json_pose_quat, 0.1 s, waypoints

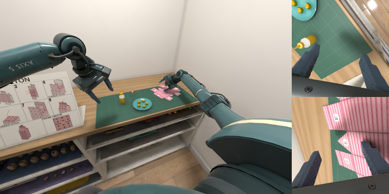R 677 -503 844, 70 15 -70, -69 -15 -71, 70. L 510 -44 1005, 17 -24 -96, -45 85 -29, 69. Base. Camera 107 -41 1250, 72 -38 -59, -47 -89 0
{"right": {"position": [0.677, -0.503, 0.844], "rotation": [0.300, -0.719, 0.578, -0.243], "gripper": 0.070}, "left": {"position": [0.510, -0.044, 1.005], "rotation": [0.054, -0.242, 0.959, -0.137], "gripper": 0.069}, "base": [0.000, 0.000, 0.000]}

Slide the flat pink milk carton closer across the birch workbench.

{"right": {"position": [0.608, -0.497, 0.843], "rotation": [0.286, -0.684, 0.619, -0.258]}, "left": {"position": [0.550, -0.063, 0.965], "rotation": [0.027, -0.511, 0.789, -0.340], "gripper": 0.066}}
